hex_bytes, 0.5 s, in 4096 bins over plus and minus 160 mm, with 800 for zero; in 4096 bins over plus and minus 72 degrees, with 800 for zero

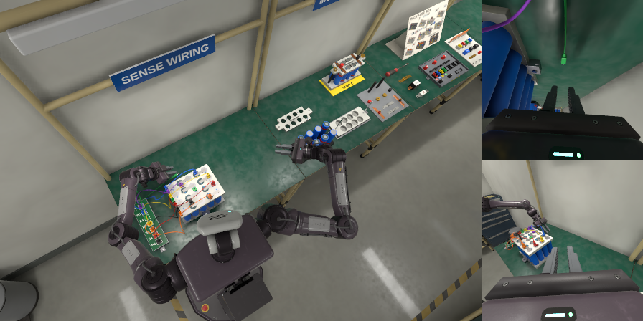R 254 1189 617, -91 34 24, 25 0 97, 18. L -278 1469 611, 56 71 44, -59 -4 81, 21. Base. Camera 1560, 6 91 42, 100 -7 0

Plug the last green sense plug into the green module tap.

8027FC7FE800800800D648E780391481F8117DCCF4800800800
